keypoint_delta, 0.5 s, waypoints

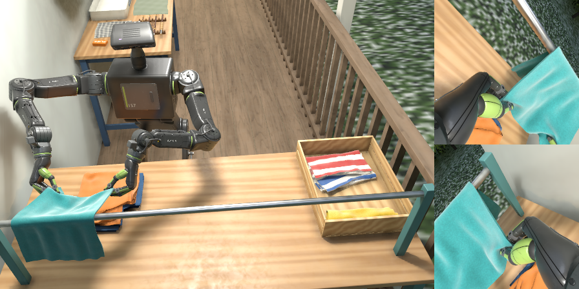R -609 1036 930, 70 52 -49, -71 42 -56, 0, tips 14 39 124, 22 49 125, 5 49 126, -13 47 122, -28 49 110. L -419 1041 942, -87 34 -35, -49 -59 64, 0, tips 15 -41 125, 22 -52 126, 5 -50 127, -13 -47 122, -28 -49 109. Base. Camera 2119, -2 66 75, 100 3 0

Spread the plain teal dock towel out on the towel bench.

R508461513507496507508498508t506539479i496478489m499487493r500500500l500500500 L513460516500499498500500499t506460477i496522489m500514492r500500500l500500500 B500500500
